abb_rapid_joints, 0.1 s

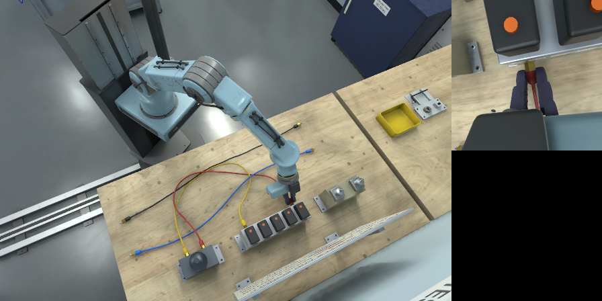R joints 9 48 13 87 -77 32 77, 742 -64 57, 52 -30 -80, -50 -87 0, 12. Torso joints 505. Camera 688 -395 975, -24 35 -91, 82 58 1
MoveAbsJ [9.0,47.5,13.5,87.0,-76.6,32.3,76.7], vmax, fine, tool0;
g_MoveTo 12.3;
Set_torso [505.0];

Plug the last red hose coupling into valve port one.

MoveAbsJ [8.2,47.2,12.4,87.6,-77.9,31.7,78.6], vmax, fine, tool0;
g_MoveTo 26.5;
